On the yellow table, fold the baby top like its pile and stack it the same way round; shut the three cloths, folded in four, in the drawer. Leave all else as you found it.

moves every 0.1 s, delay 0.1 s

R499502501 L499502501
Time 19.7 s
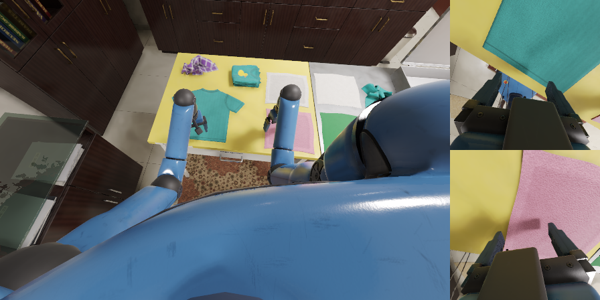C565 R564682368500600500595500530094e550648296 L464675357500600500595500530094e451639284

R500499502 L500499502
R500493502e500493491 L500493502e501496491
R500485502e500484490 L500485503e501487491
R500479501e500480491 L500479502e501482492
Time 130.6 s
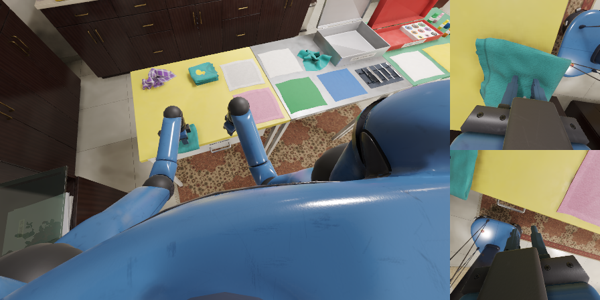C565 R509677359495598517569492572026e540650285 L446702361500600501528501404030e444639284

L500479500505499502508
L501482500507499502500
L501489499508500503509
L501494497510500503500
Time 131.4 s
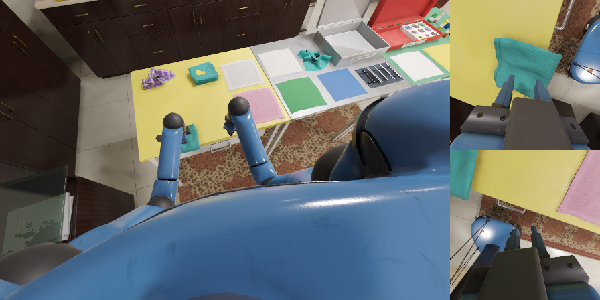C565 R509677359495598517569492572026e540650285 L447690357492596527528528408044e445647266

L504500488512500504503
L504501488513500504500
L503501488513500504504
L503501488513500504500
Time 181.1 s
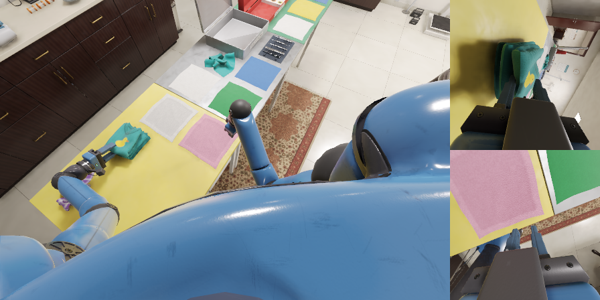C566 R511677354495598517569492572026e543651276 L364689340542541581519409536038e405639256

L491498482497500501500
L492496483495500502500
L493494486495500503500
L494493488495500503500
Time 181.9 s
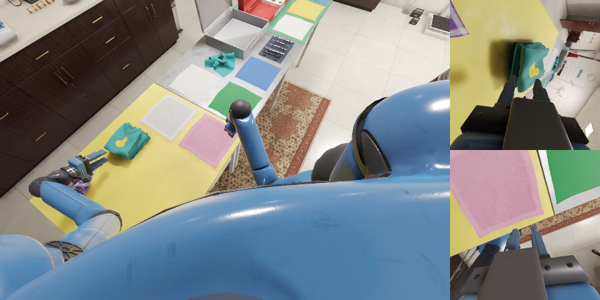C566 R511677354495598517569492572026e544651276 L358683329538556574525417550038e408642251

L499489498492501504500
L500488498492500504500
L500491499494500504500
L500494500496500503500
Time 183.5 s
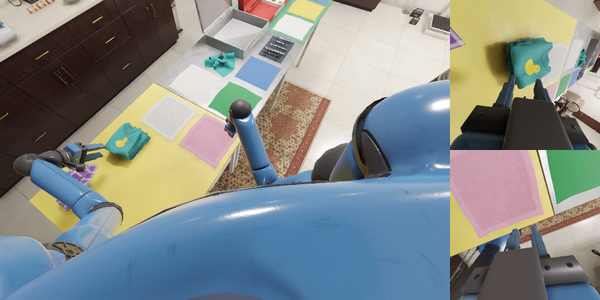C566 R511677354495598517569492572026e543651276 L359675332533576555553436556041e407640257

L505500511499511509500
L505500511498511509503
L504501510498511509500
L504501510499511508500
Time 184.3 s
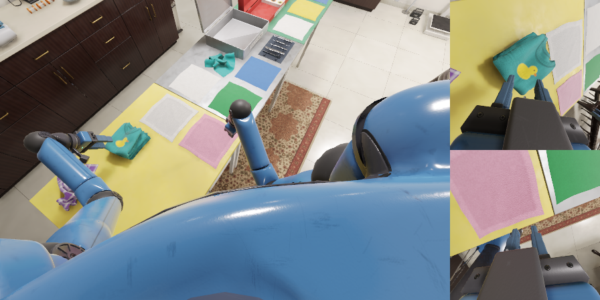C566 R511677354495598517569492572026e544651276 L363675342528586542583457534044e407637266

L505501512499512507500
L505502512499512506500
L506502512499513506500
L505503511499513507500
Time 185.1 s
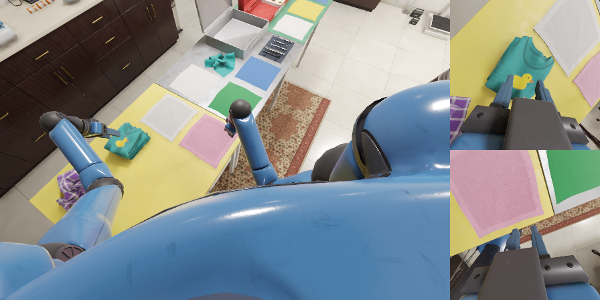C566 R511677354495598517569492572026e543651276 L368676352522593529597477500047e408632276

L506505512499512507500
L506505512499512507503
L505506511499512506500
L505506511499513506500
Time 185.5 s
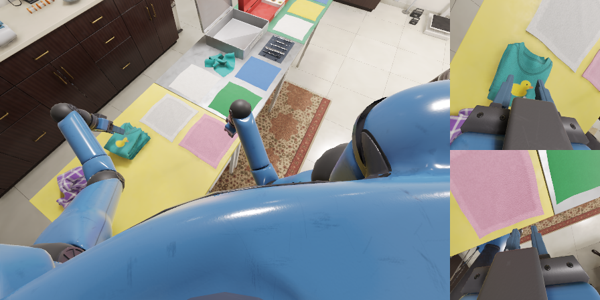C566 R511677354495598517569492572026e544651276 L371678357518596523597486482047e409629280

L505507511499513507500
L505509511499512506500
L504513510498510505500
L504518510498509504500
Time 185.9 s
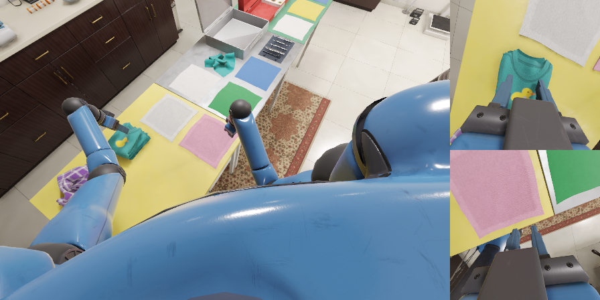C566 R511677354495598517569492572026e543651276 L373681362513597519593495463050e410627285

L503522507498506503500
L501523504499503502500
L500520501
L500514500501500501497
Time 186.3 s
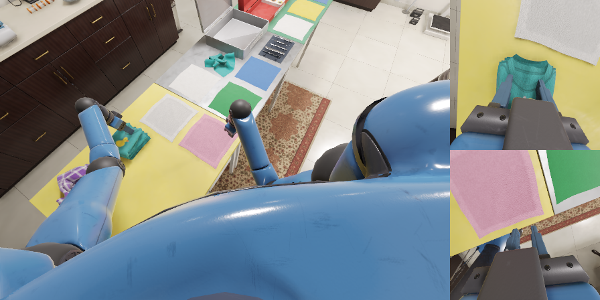C566 R511677354495598517569492572026e543651276 L374689365510598515589498455050e410623289

L500507500501500500509
L500504499500500500500
hold
hold
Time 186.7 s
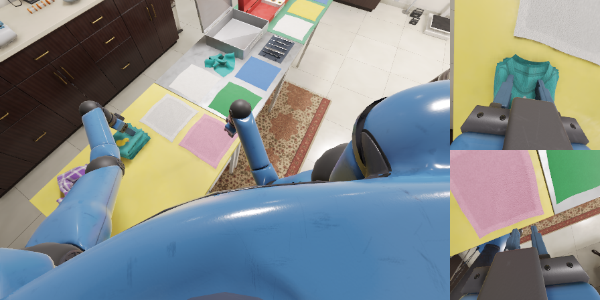C566 R511677354495598517569492572026e543651276 L374692366510598515589498454047e410623290

hold
hold
L501503499500500500507
L502503499500500500514
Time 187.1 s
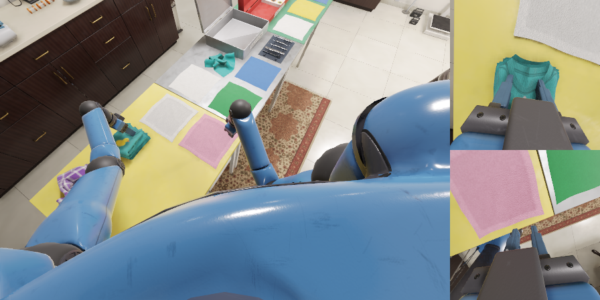C566 R511677354495598517569492572026e543651276 L374693365510598515589498454049e410623290

L504503498499500500500
L504502498499500500507
L504502498
L504503498
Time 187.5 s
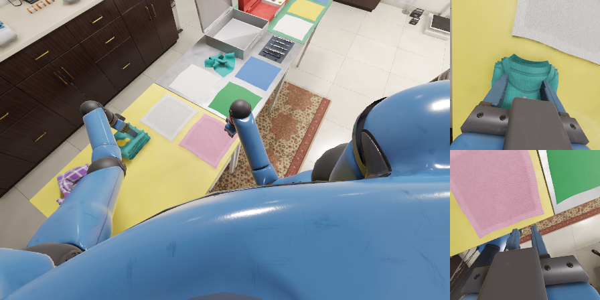C566 R511677354495598517569492572026e543651276 L375693365510599514589498454070e411624289

L503503498
hold
hold
hold
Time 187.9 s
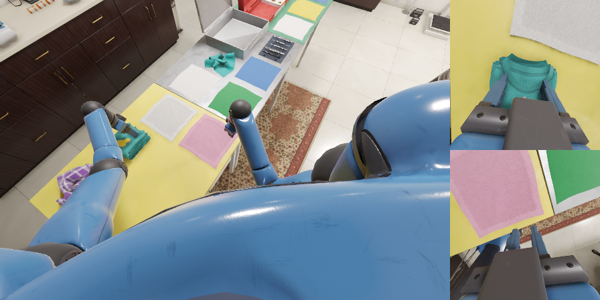C566 R511677354495598517569492572026e543651276 L376693364510599514589498454070e412625288

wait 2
L501495499
L501488499500499500500
L501483498
L501481496501497500500
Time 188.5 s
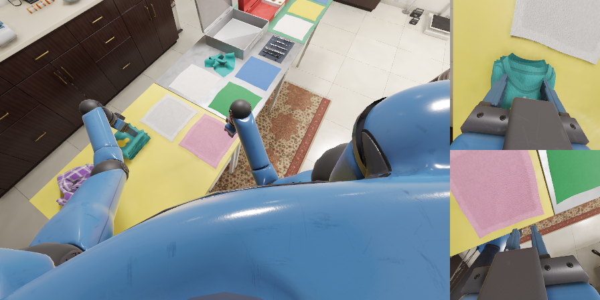C566 R511677354495598517569492572026e544651276 L377689364509599514589498455070e412626287

L499481492501493499500
L497483489501490499500
L495486484501488499500
L494487480501488499500
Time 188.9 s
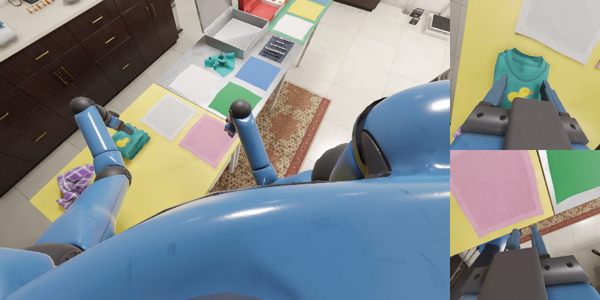C566 R511677354495598517569492572026e543651276 L376681360508598517594498465070e413630284

L492488475501488499500
L491490472501488499500
L490493469501489499500
L489496468501490500500
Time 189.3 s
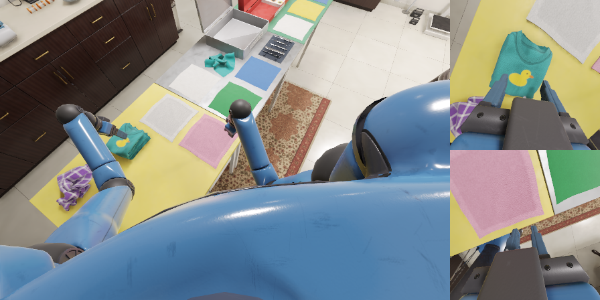C566 R511677354495598517569492572026e543651276 L372675349506598520599497483070e415635275

L490498473501491500500
L493500480501494499500
L496501489500497499500
hold
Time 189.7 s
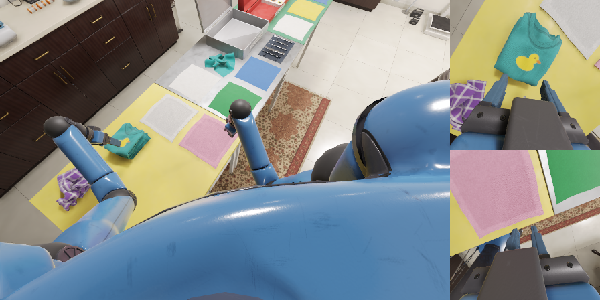C566 R511677354495598517569492572026e543651276 L368674338505597523600497494070e416640267

hold
hold
R500497501501503501500 L507499500500503501495
R499493503502506503500 L514496499501507501485
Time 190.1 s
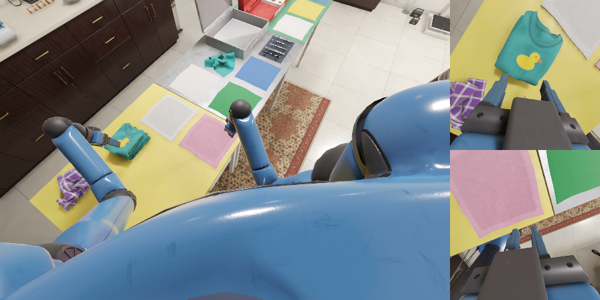C566 R511677354495598517569492572026e543651276 L369674338505597522600497494070e416640267

R498488504503509504500 L522494499501510501500
R498484506503512505500 L529492500501513500484
R497483507503514506500 L533491500501515500500
R497482507504514507500 L533491500501515501491
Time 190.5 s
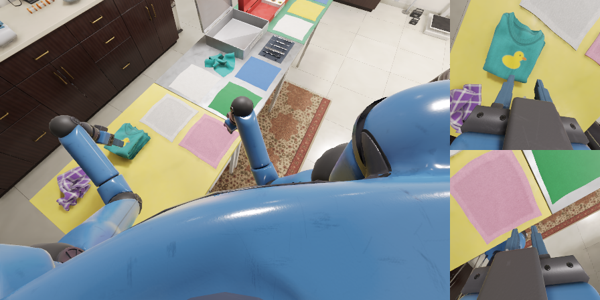C566 R510671356491597522580494560026e543651277 L379670338507597523597498477044e420642265

R497482506504514506500 L533492500501514501500
R498484506504513506500 L531491500502514500495
R498487505503510505500 L524493500501511500500
R498491504502507503500 L517496500501508500500
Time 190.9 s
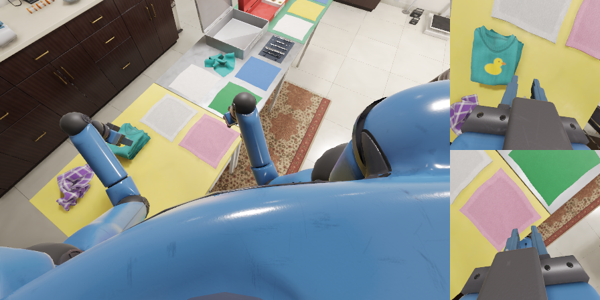C566 R509663359487595530591499542026e543651278 L393666338511597523590500457030e425644263

R499496502501504501500 L509499500
L502501500500501500500
hold
hold
hold
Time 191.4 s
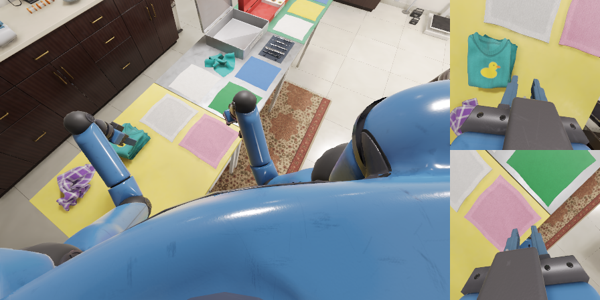C566 R509661360488594532593500537026e542650279 L396665338512597523588501453030e427645263

B500500505
B501499513
B502498523
B502498532
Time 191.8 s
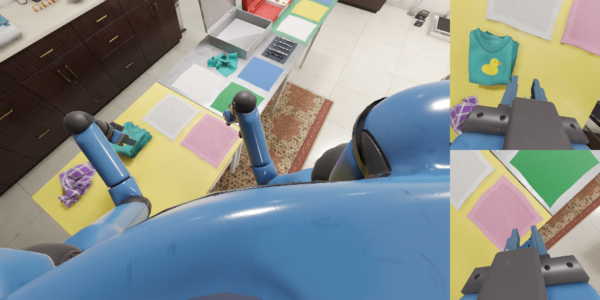C566 R509661360487594532593500537026e542650278 L396665338512597523588501453030e427645263

L500501500 B503498541
B503497548
B504497555
B504497562
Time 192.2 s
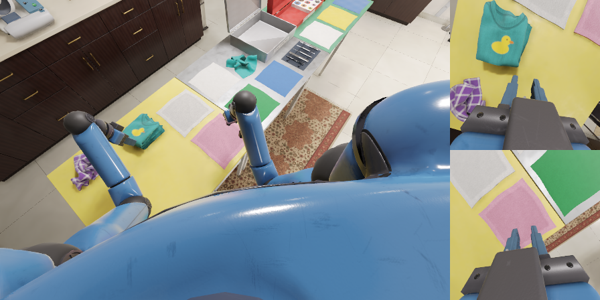C566 R509661360488594532593500537026e543650278 L396665338512597523588501453030e428645264

B505496568
B505495572
B506495575
B506496578
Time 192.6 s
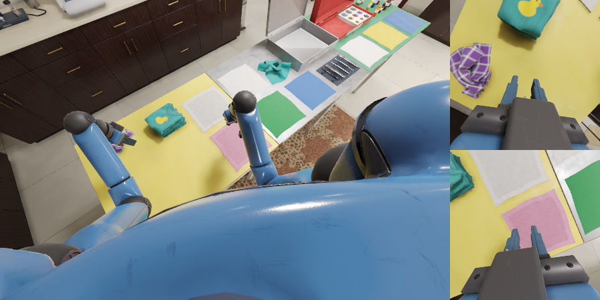C566 R509661360488594532593500537026e544650277 L396665338512597523588501453030e428645265

R500501500 B506496580
B506496580
B506495579
B505495577
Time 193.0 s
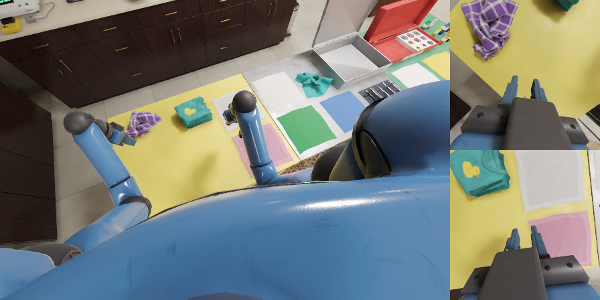C566 R509661360488594532593500537026e544650277 L396665338512597523588501453030e428645265

B505496574
B505496570
B505496565
B504497559
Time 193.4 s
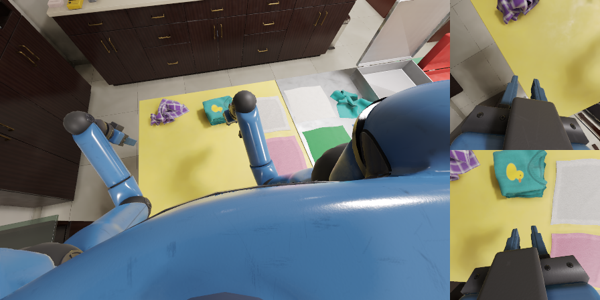C566 R509661360488594532593500537026e543650278 L396665338512597523588501453030e427645264

B504498552
B503498545
B502497536
B502498527
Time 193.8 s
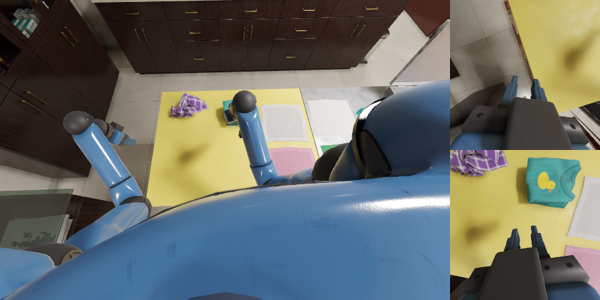C566 R509661360488594532593500537026e543650278 L396665338512597523588501453030e428645264

R501501500500500501500 B501499517
B501500508
hold
hold
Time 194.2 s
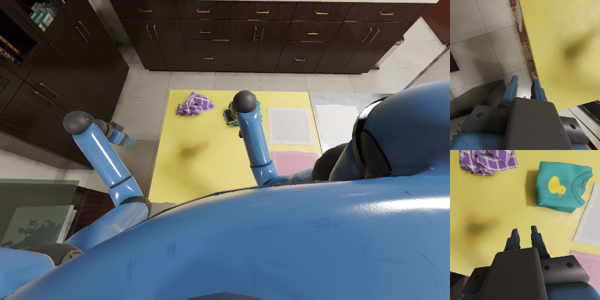C566 R509661360487594532593500537026e542650279 L396665338512597523588501453030e427645263

hold
hold
R500502500 L500502500
R500507500e499505502 L500507500e499505501
R500515500e499514502 L500515500e499514501
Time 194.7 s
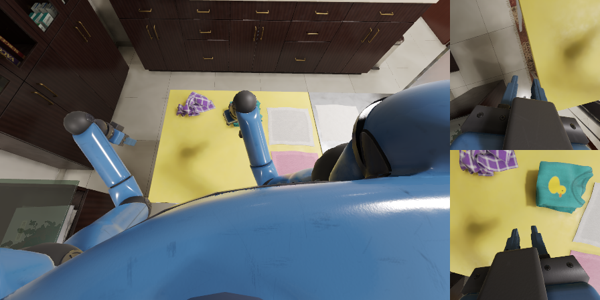C566 R509662360487594532593500537026e542650279 L396665338512597523588501453030e427645263

R500522500e499520502 L500522500e499520501
R500526500e500521500 L500526500e500521500
R500525500e500520500 L500525500e500521500
R500522500e499520501 L500522500e500520501
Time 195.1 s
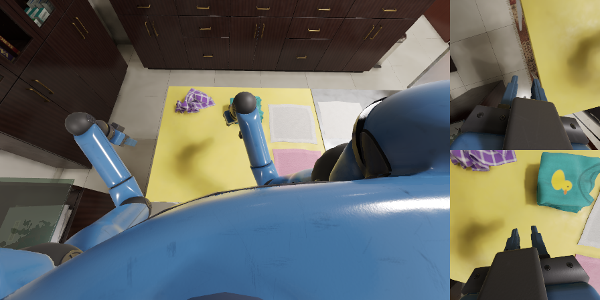C566 R509663360487594532593500537026e543649278 L396667338512597523588501453030e427644262

R500522500e499520502 L500522500e499520501
R500521500e499520502 L500521500e499520501
R500519500e499520503 L500519500e499519502
R500514500e498519505 L500514500e498518504
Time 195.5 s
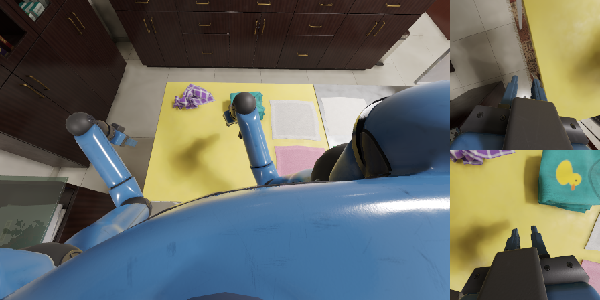C566 R509663360487594532593500537026e543649278 L396667338512597523588501453030e427644262

R500507500e498511505 L500507500e498511503
hold
hold
hold
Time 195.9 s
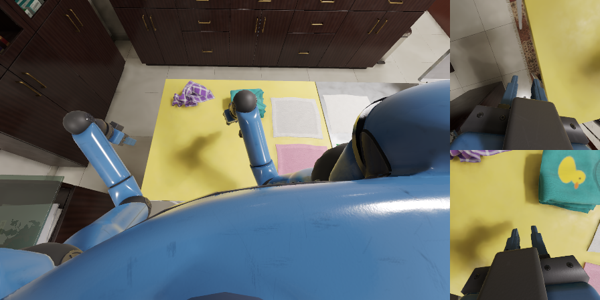C566 R509661360487594532593500537026e542650279 L396665338512597523588501453030e427645263

hold
R495500503500501500500 L504501505500501500500
R490499507501503500500 L509500511501502499500
R485498512502504500500 L515499518502502499500
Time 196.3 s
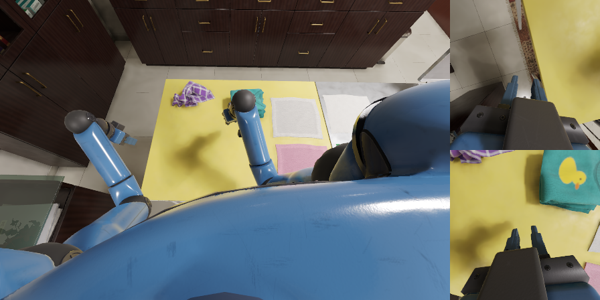C566 R507661361487594532593500536026e542650280 L397665339512597523588501452030e427645263

R481497515502505501500 L519498523502503498497
R479497518503506501500 L521498526503504498500
R479498520503506501500 L521499527503504498500
R480499520503506501500 L521499527503504498500
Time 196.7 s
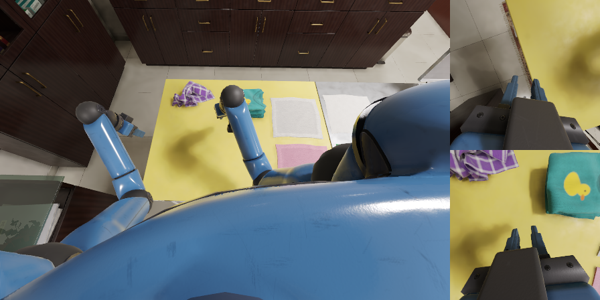C566 R499659368489592537596500529026e538649285 L406664349516595526585500448030e428643268

R482499521503506501500 L522500527503504498500
R484500521503506501500 L522501527503504498500
R485500522503506501497 L522501527503503498500
R486501523502506500500 L521500527503503498500
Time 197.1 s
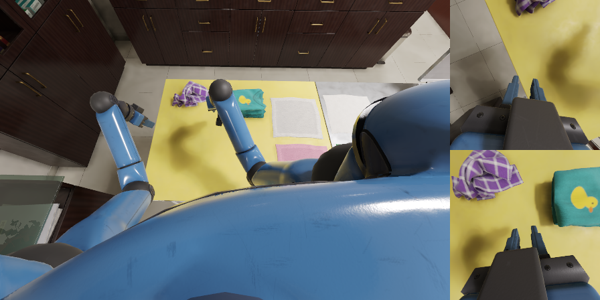C566 R492659377492591541598500519026e532646292 L416664361520594528582500443027e429640274

R488502524502505500500 L521501526503503498500
R490503525503505501500 L521502527503501498500
R491506525503505501500 L522504527503500498500
R491508526502505500500 L521504527503500498500
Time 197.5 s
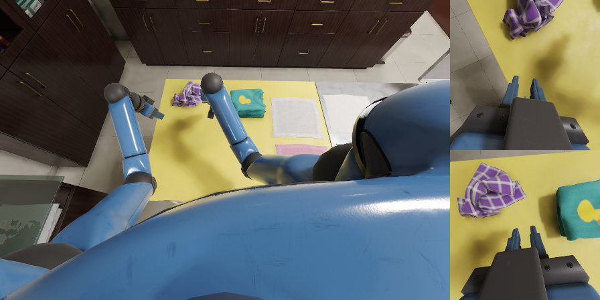C566 R487659388495589545599500511023e528643299 L425664373524592531580500440027e431637281

R492511527502505500500 L521506527
R493513527502505500500 L521507527502500499500
R494516527502504500500 L521508527503500498500
R496516527502504500500 L519508525503500498500
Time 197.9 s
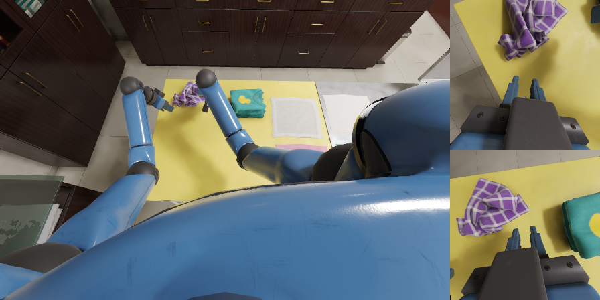C566 R483664400499588547600499503023e523638306 L434666385526590534580500440027e434633288

R497516526502504501500 L518508523503500499500
R498513521502503501500 L514507519502500499500
R499510515502502500500 L511506513502500499500
R500505507 L505503507
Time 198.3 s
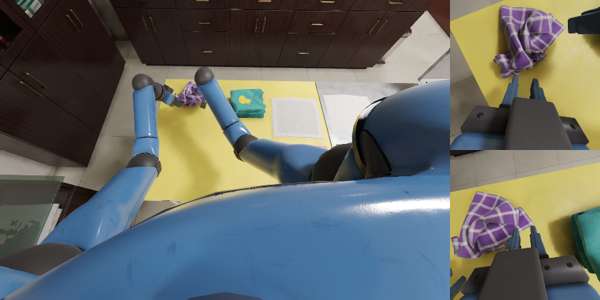C566 R482670410501587549600500498023e521634312 L442669394528589537580500440027e436628293

R500502501500501500500
hold
R500501500
hold
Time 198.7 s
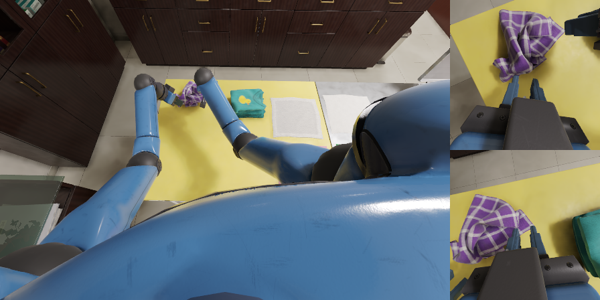C566 R482671412502587550600500497023e520633314 L443670395528588538580500440027e437628294

R500504503 L497499497
R501506505 L493497493
R501509507499500500500 L488495489
R501511509 L484494486500500500503
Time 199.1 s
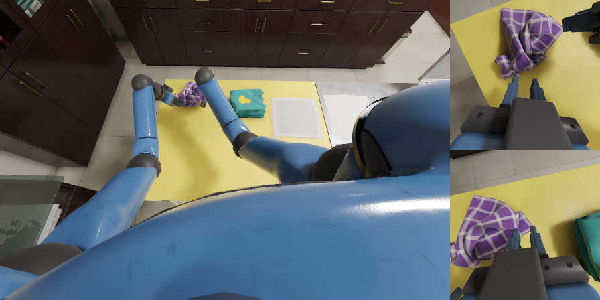C566 R482673413502587550600500497023e520632315 L440669393528588538580500440027e436629293

R501512509499500500500 L483493484
R502511508499500501500 L483493482499500500504
R501510506499500501500 L483493482
R500510504499499500500 L483494482500500500507
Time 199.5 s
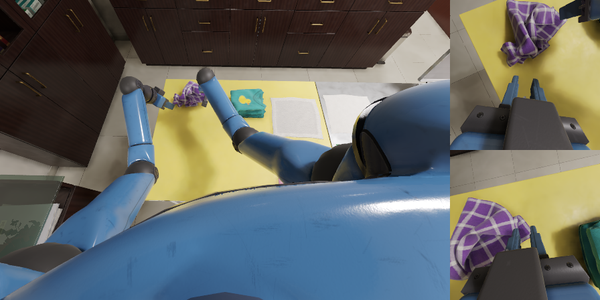C566 R483677417501588548600500497023e520630318 L433665386528588538580500440031e434632288

R500509503499499500500 L483495482
R501508502499500500500 L483495481500500500503
R501508501 L484495481
R501507501499500500500 L486496482
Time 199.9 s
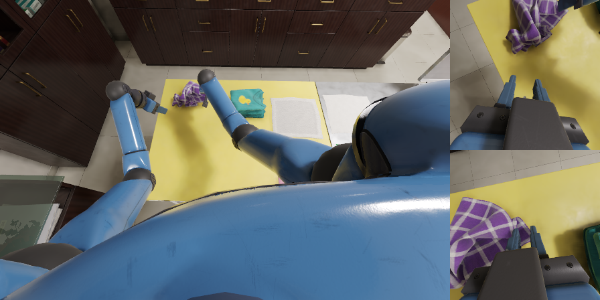C566 R483681418501589546600500497023e519628320 L425662378528588538580500440038e431635283

R500505501 L489497486
R500503501 L492499490
L496501494
L499501498500500500503
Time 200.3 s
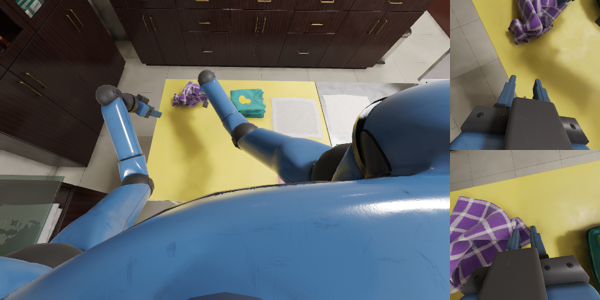C566 R483683419501589546600500498023e519627321 L421661372528588538580500440038e429637279

hold
hold
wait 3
R500503501
hold
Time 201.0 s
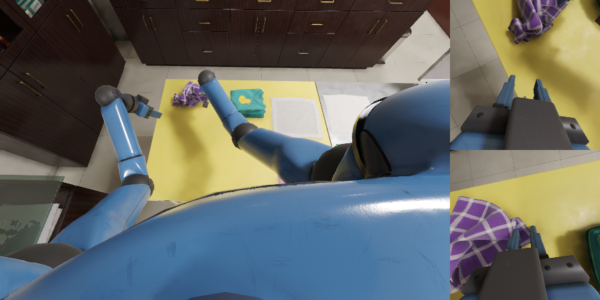C566 R483683419501589546600500498023e519627321 L421661372528588538580500440041e429638279

R500504501
hold
hold
R500504500500500500494
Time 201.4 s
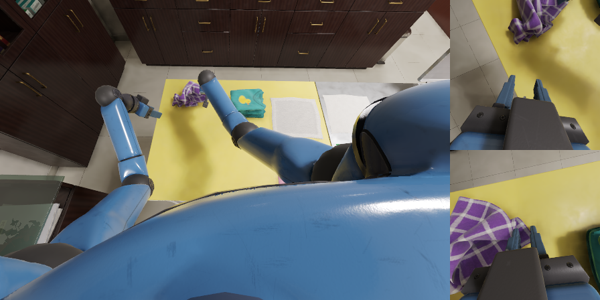C566 R483683419501589546600500498023e519627322 L421661372528588538580500440041e429638279

R498505500
R497505501499500500490
R496505500
R496505500500500500494
R496505500
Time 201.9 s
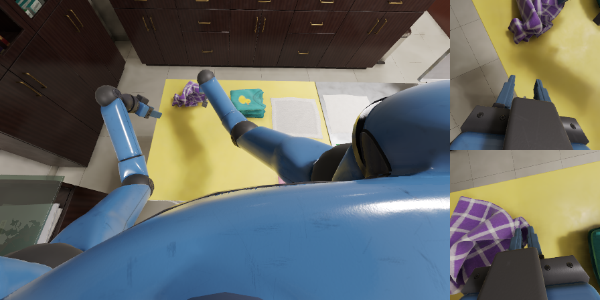C566 R482683420501589546600500498013e518626322 L421661372528588538580500440041e429638279

R497505500500500500495
R497505500
hold
hold
